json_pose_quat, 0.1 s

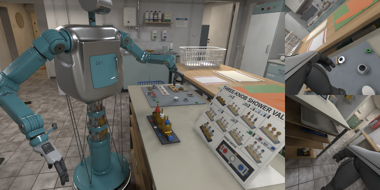R 331 -461 798, 0 0 -100, 100 0 0, 96, tips 15 -12 123, 21 106 124, 4 106 125. L 363 544 932, 0 0 -100, -35 -94 0, 63, tips 15 -8 124, 24 -86 126, 6 -85 125. Base. Camera 915 -680 1337, -56 75 -36, 80 60 1
{"right": {"position": [0.331, -0.461, 0.798], "rotation": [0.000, 0.707, 0.707, 0.000], "gripper": 0.096, "thumb": [0.015, -0.012, 0.123], "index": [0.021, 0.106, 0.124], "middle": [0.004, 0.106, 0.125]}, "left": {"position": [0.363, 0.544, 0.932], "rotation": [0.002, 0.984, -0.179, 0.000], "gripper": 0.063, "thumb": [0.015, -0.008, 0.124], "index": [0.024, -0.086, 0.126], "middle": [0.006, -0.085, 0.125]}, "base": [0.000, 0.000, 0.000]}

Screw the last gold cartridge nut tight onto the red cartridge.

{"left": {"position": [0.349, 0.598, 0.925], "rotation": [-0.001, 0.995, -0.097, -0.002], "thumb": [0.016, -0.008, 0.124], "index": [0.024, -0.086, 0.125]}}
